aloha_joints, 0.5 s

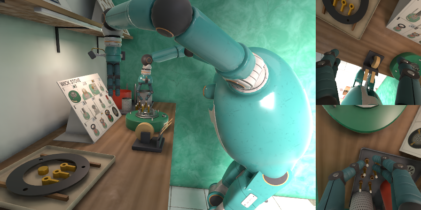R joints 117 66 -102 87 109 -70 13, 568 -236 120, 4 5 -100, 88 47 6, 17, tips 0 -18 146, 12 17 147, -12 16 147. L joints 128 80 -94 96 -67 91 -19, 501 287 263, 1 0 -100, 50 -87 1, 126, tips 0 75 145, 12 -74 147, -12 -74 147. Torso joints 434. Base. Camera 148 945 386, 26 -94 -24, -96 -27 4
[2.236, 1.393, -1.641, 1.669, -1.175, 1.594, -0.333, 1.00, 0.000, 0.075, 0.145, 0.012, -0.074, 0.147, -0.012, -0.074, 0.147, 2.038, 1.145, -1.777, 1.516, 1.898, -1.218, 0.224, 0.14, 0.000, -0.018, 0.146, 0.012, 0.017, 0.147, -0.012, 0.016, 0.147, 0.434, 0.000, 0.000, 0.000]

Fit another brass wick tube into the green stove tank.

[2.235, 1.393, -1.642, 1.670, -1.175, 1.593, -0.333, 1.00, 0.000, 0.075, 0.145, 0.012, -0.074, 0.147, -0.012, -0.074, 0.147, 1.981, 1.149, -1.827, 1.427, 1.891, -1.152, 0.319, 0.13, 0.000, -0.017, 0.146, 0.012, 0.016, 0.147, -0.012, 0.016, 0.147, 0.434, 0.000, 0.000, 0.000]
